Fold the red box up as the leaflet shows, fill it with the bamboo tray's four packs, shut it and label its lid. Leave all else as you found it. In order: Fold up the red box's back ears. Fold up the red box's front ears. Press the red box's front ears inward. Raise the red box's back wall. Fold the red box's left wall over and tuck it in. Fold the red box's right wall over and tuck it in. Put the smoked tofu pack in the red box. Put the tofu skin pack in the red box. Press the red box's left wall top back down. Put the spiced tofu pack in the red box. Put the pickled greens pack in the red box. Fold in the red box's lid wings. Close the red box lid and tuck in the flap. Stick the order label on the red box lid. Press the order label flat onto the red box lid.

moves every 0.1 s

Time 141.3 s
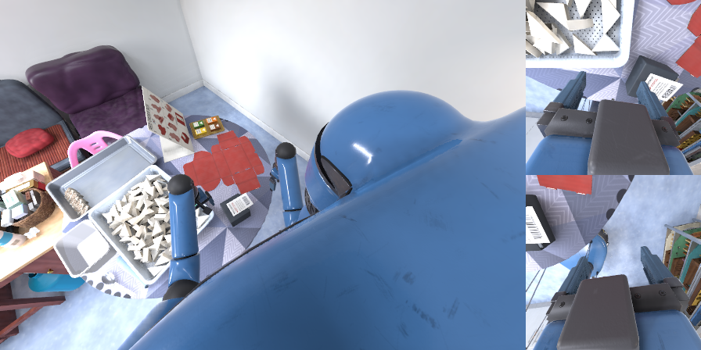C559 R517690353500600500574500567094e526655277 L429686315500600500574500567094e441647238 E457558

R500500500500500500460 L500500500500500500460
R487502497500500500460 L490504490500500500460
R466506494500500500460 L475509476500500500460
R452509489 L467513466
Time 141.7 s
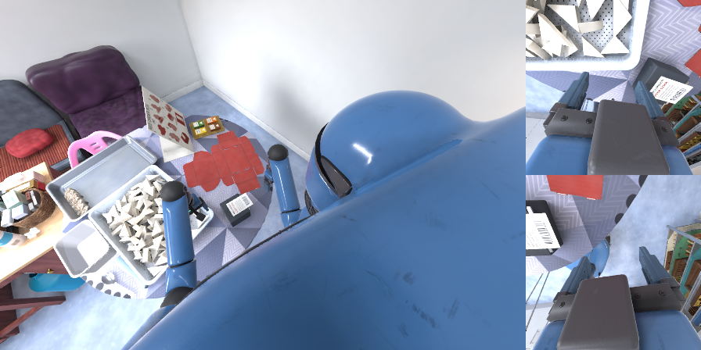C559 R510691351500600500574500567089e526655276 L423688310500600500574500567085e439649234 E457558

R449509485500500500460 L467514461500500500460
R451508481500500501460 L469513459500500500460
R454507478500500501460 L472511457500500501460
R456506475499500501460 L476510456500500501460
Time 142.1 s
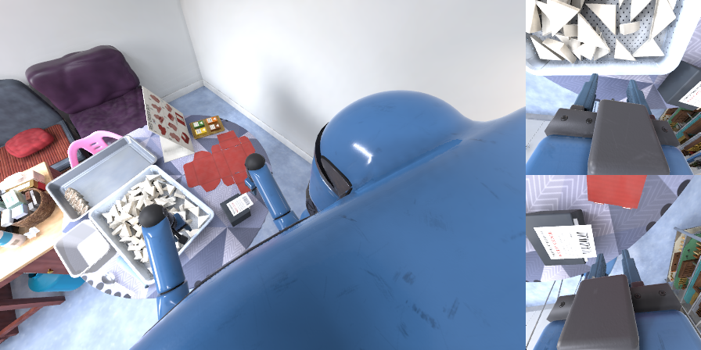C559 R486695343501600500574499567024e526655276 L409694290500600501574500567054e440653220 E457558

R457505472499500501469 L478508454499500500460
R459504468 L481506452499500500460
R461504465 L484506450500500501460
R472502473 L490504463500500501467
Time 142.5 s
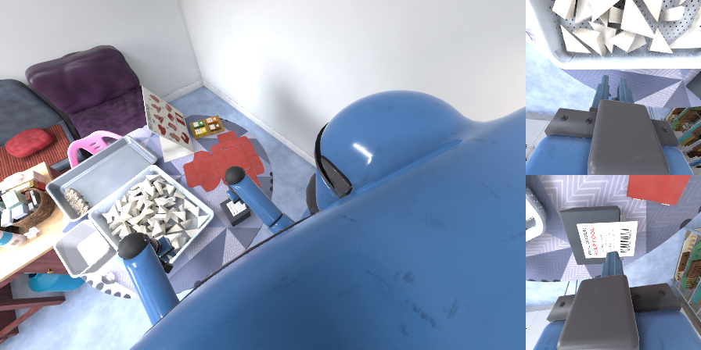C559 R469697329501600500574499567000e526655276 L401697269500600501574499567012e445655206 E457558

R488500487 L497501484
R498500498 L500500498
hold
hold
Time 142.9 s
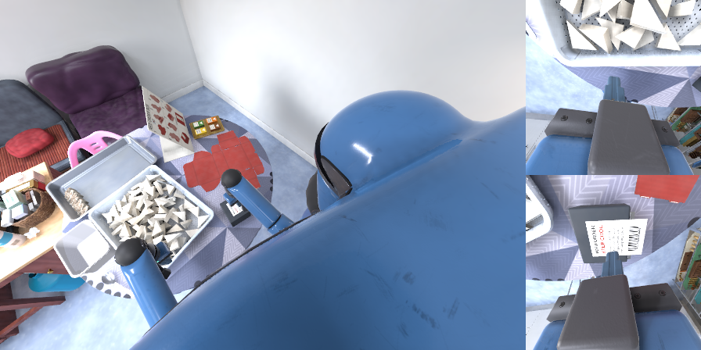C559 R467697327500600500574500567000e526655276 L400697267500600500574500567000e446655203 E457558

hold
hold
hold
hold
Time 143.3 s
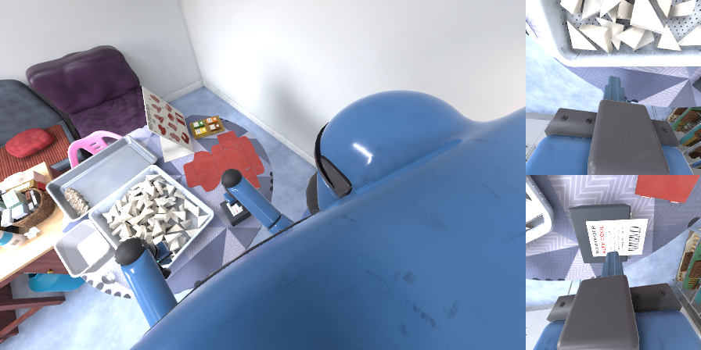C559 R467697328500600500574500567000e526655276 L400697267500600500574500567000e446655204 E457558

B500499501
B500496503
B500492506
B500487509
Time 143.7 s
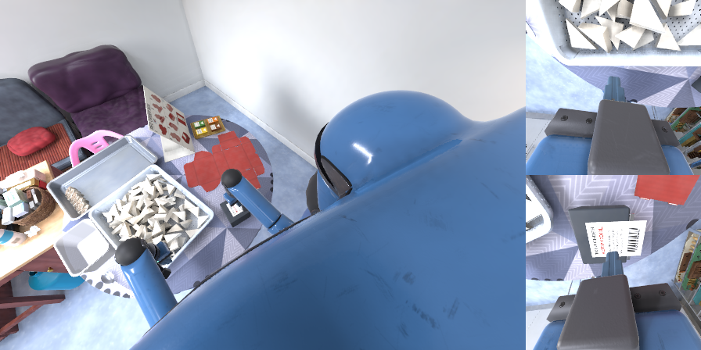C559 R467697328500600500574500567000e526655276 L401697267500600500574500567000e446655204 E457558

B501483512
B501479514
B501475517
B501472520
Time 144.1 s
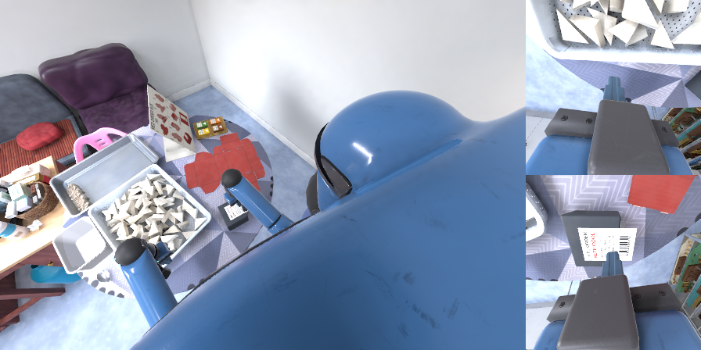C559 R467697328500600500574500567000e525655275 L401697267500600500574500567000e445655203 E457558

B502468523
B502464525
B502461528
B502458530
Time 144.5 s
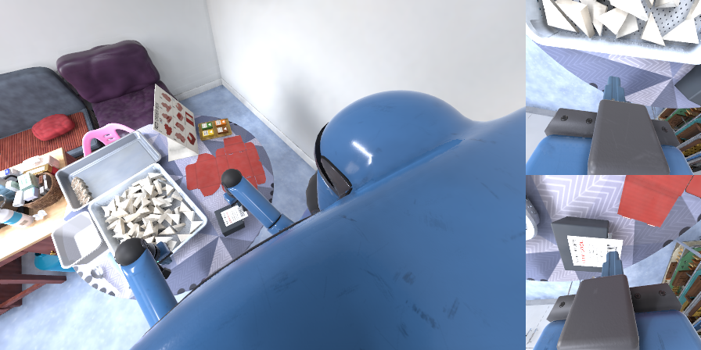C559 R467697328500600500574500567000e525655274 L401697267500600500574500567000e444655203 E457558

B502455533
B503452535
B503449536
B503446538
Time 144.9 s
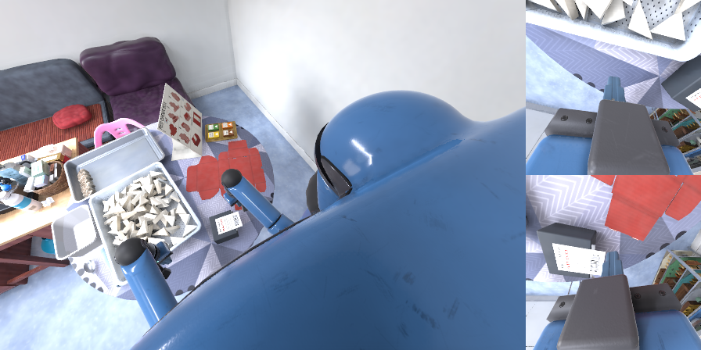C559 R467697328500600500574500567000e525655274 L401697267500600500574500567000e444655203 E457558

B503444540
B504442541
B504441542
B504439544
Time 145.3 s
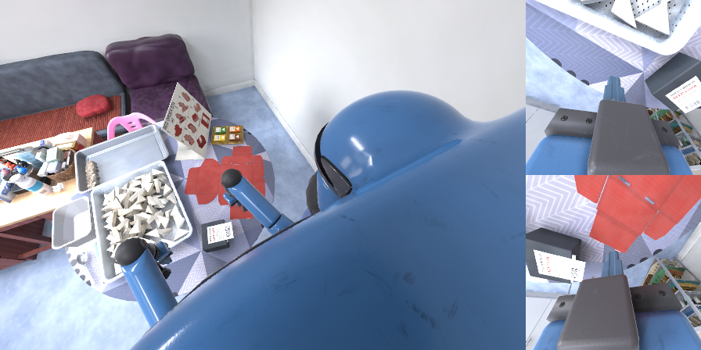C559 R467697328500600500574500567000e524655273 L400697267500600500574500567000e443655202 E457558

B504437545
B504436545
B504436545
B504436546
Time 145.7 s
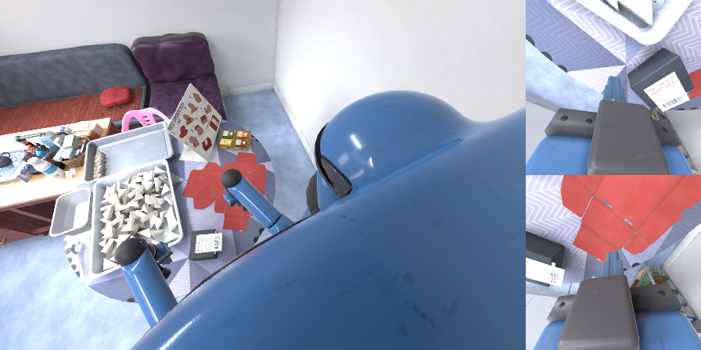C559 R467697328500600500574500567000e524655273 L400697267500600500574500567000e443655202 E457558

B505436546
B505435547
B504436546
B504436545
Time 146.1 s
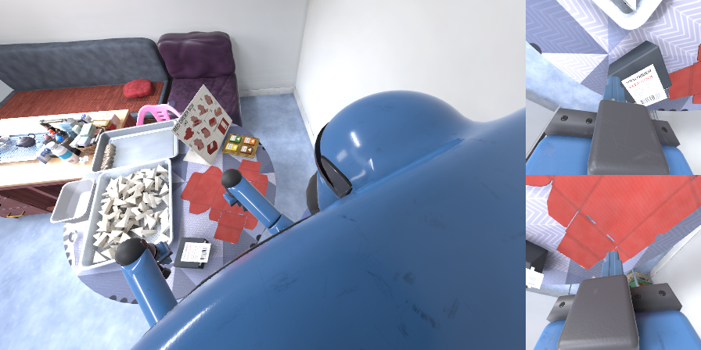C559 R467697327500600500574500567000e524655273 L400697267500600500574500567000e443655202 E457558

B504437545
B504438545
B504439543
B504441542
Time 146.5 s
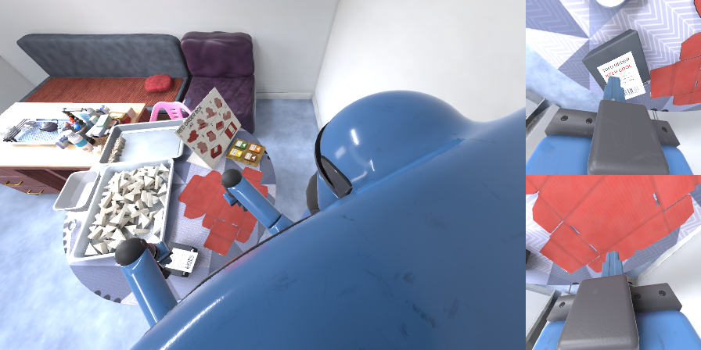C559 R467697328500600500574500567000e524655273 L400697267500600500574500567000e443655202 E457558

B504443541
B503445539
B503447538
B503450536
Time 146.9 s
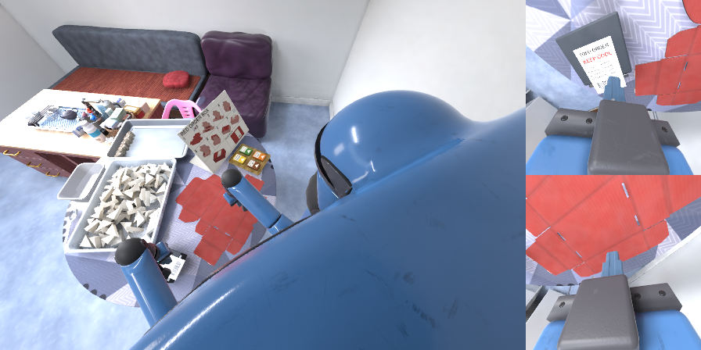C559 R467697327500600500574500567000e524655274 L400697267500600500574500567000e444655202 E457558

B503452534
B502455532
B502458530
B502462527
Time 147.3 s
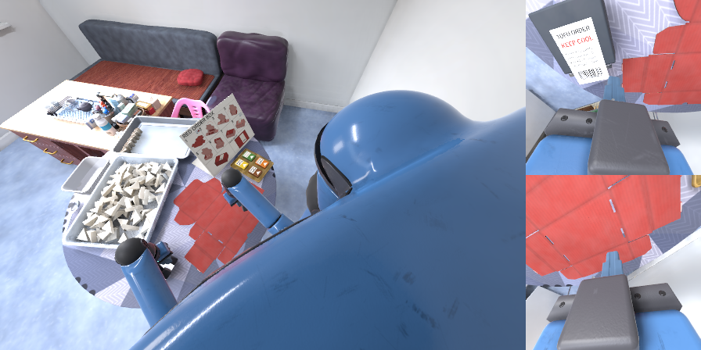C559 R467697327500600500574500567000e525655274 L400697267500600500574500567000e444655202 E457558

B502465525
B501469522
B501473520
B501477517
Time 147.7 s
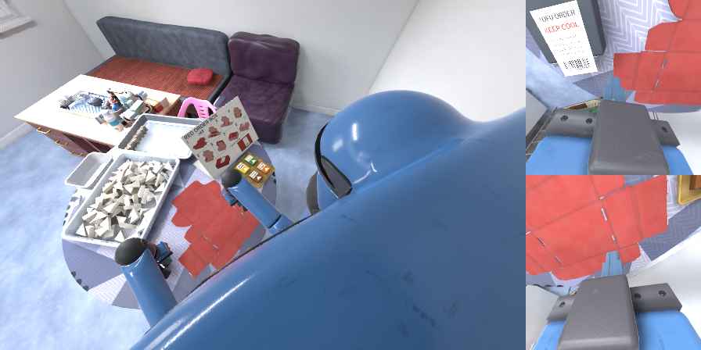C559 R467697327500600500574500567000e525655274 L400697267500600500574500567000e445655203 E457558

B501480514
B500484511
B500489508
B500493505
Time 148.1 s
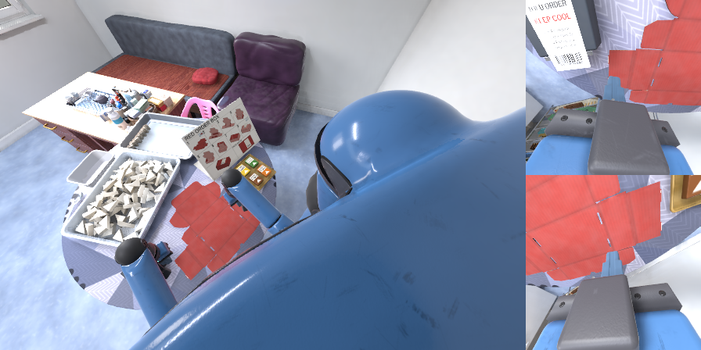C559 R467697327500600499574500567000e525655275 L400697267500600500574500567000e446655203 E457558

hold
B498496503
B493489507
B486481513
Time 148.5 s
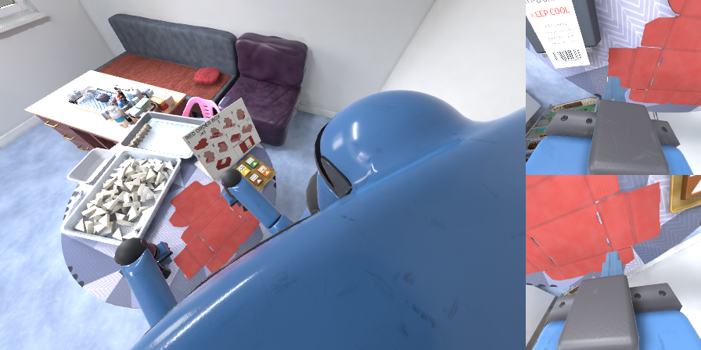C559 R468697328501600500574500567000e527655276 L402698267500600500574499567000e447655204 E457558

B481474518
B478467522
B476463524
B475463525
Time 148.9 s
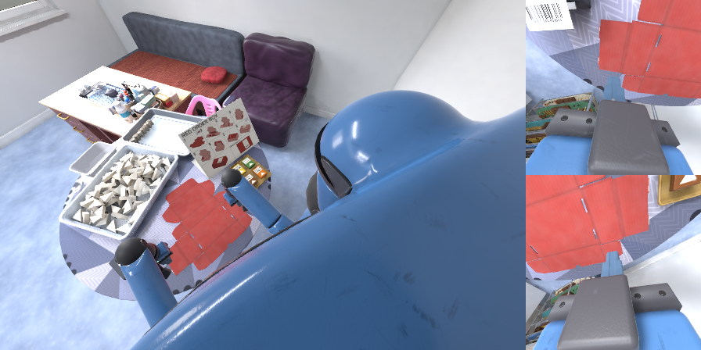C559 R467697328500600500574500567000e523655276 L400697267500600500574500567000e443655204 E457558

B475464525
B478468523
B481473519
B486480514
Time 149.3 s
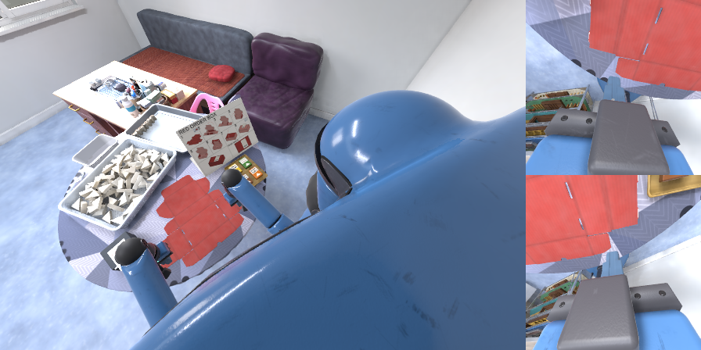C559 R467697327500600500574500567000e524655276 L400697267500600500574500567000e444655204 E457558

B491487509
hold
hold
hold
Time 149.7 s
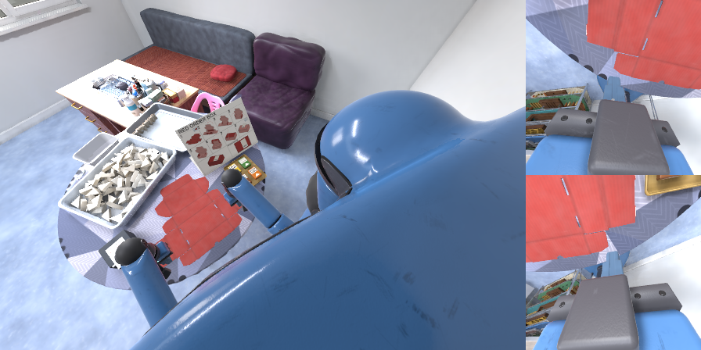C559 R467697327500600500574500567000e526655276 L400697267500600500574500567000e446655203 E457558

hold
hold
hold
R501500500
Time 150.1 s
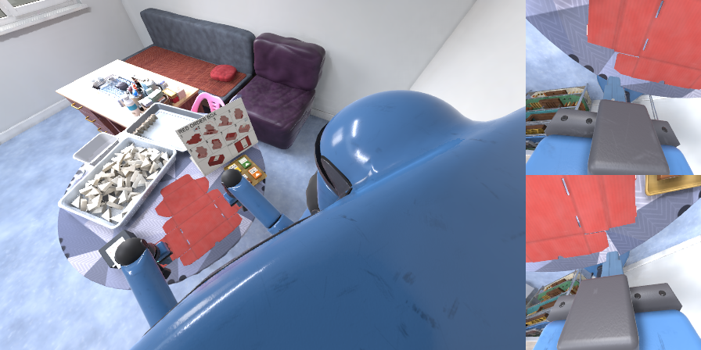C559 R467697327500600500574500567000e525655276 L400697267500600500574500567000e446655204 E457558

hold
hold
hold
E504500
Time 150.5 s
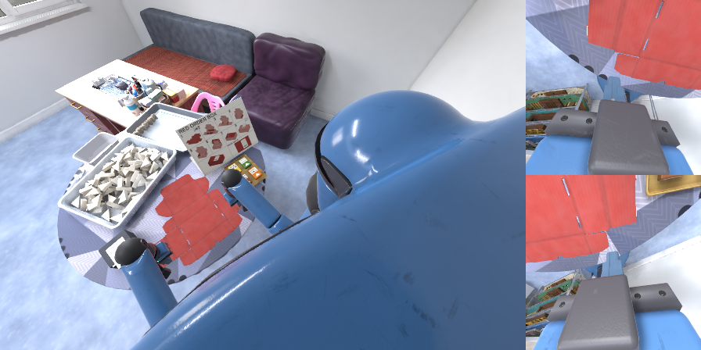C559 R467697327500600500574500567000e526655276 L401697267500600500574500567000e447655203 E457558

E523502
E555505
E588508
E612510
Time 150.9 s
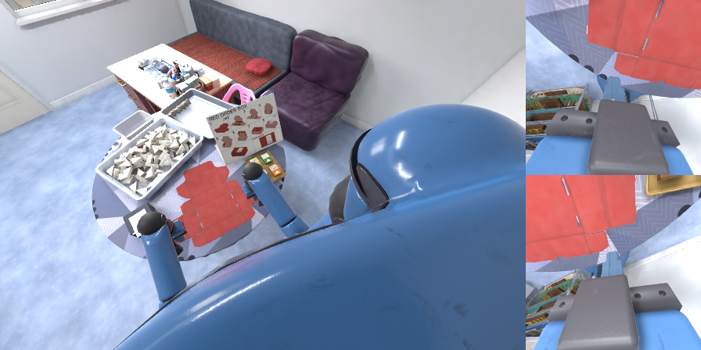C560 R492697332500600500589500546000e536654267 L413697290500600500588500547000e441654217 E472560

E620511
E610510
E582507
hold
